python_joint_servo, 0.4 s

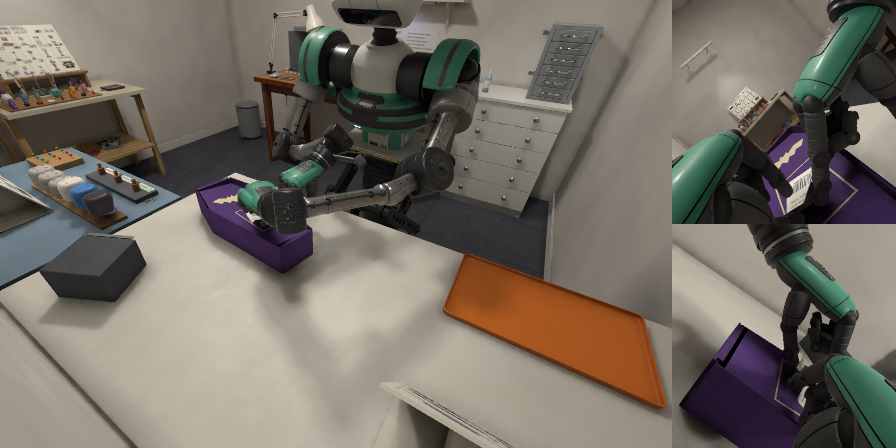R joints 38 10 -59 117 -24 -99 62, 478 21 845, 33 -6 -94, 93 -15 34, 70, tips 15 -12 123, 15 102 125, 6 44 74, -10 41 66, -21 39 59. L joints 68 13 -40 53 105 -92 -89, 557 -1 875, -10 -47 -88, 39 79 -47, 6, tips 15 -31 125, 15 -62 126, 6 -43 74, -10 -41 66, -22 -39 59. Torso joints 198. Base. Camera 917 463 1272, -66 -47 -59, -59 80 3
right.servo_j([0.658, 0.179, -1.038, 2.038, -0.423, -1.733, 1.074])
right.gripper.move(0.070)
right.move_thumb(0.015, -0.012, 0.123)
right.move_index(0.015, 0.102, 0.125)
right.move_middle(0.006, 0.044, 0.074)
right.move_ring(-0.010, 0.041, 0.066)
right.move_little(-0.021, 0.039, 0.059)
left.servo_j([1.186, 0.227, -0.691, 0.922, 1.832, -1.614, -1.554])
left.gripper.move(0.006)
left.move_thumb(0.015, -0.031, 0.125)
left.move_index(0.015, -0.062, 0.126)
left.move_middle(0.006, -0.043, 0.074)
left.move_ring(-0.010, -0.041, 0.066)
left.move_little(-0.022, -0.039, 0.059)
torso.move(0.198)
base.move(0.000, 0.000, 0.000)

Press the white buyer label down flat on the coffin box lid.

right.gripper.move(0.071)
right.move_thumb(0.015, -0.013, 0.123)
right.move_index(0.015, 0.106, 0.123)
right.move_ring(-0.010, 0.041, 0.065)
right.move_little(-0.022, 0.039, 0.059)
left.gripper.move(0.000)
left.move_thumb(0.014, -0.041, 0.125)
left.move_index(0.016, -0.052, 0.126)
left.move_middle(0.007, -0.043, 0.074)
left.move_ring(-0.010, -0.040, 0.066)
left.move_little(-0.021, -0.039, 0.059)
